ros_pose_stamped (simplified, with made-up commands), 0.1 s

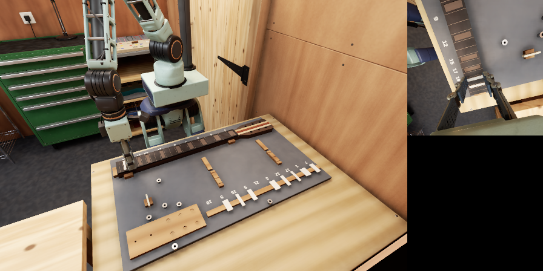R 336 -271 60, 0 0 -100, 100 -6 0, 44. Base. Camera 879 -261 561, -69 35 -64, 46 89 -1
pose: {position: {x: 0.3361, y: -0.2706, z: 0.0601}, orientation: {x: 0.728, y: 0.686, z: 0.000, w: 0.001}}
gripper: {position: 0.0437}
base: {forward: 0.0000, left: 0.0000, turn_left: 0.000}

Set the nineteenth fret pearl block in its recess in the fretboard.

pose: {position: {x: 0.3361, y: -0.2705, z: 0.0594}, orientation: {x: 0.728, y: 0.686, z: 0.001, w: 0.002}}
gripper: {position: 0.0539}
base: {forward: 0.0001, left: -0.0001, turn_left: 0.000}
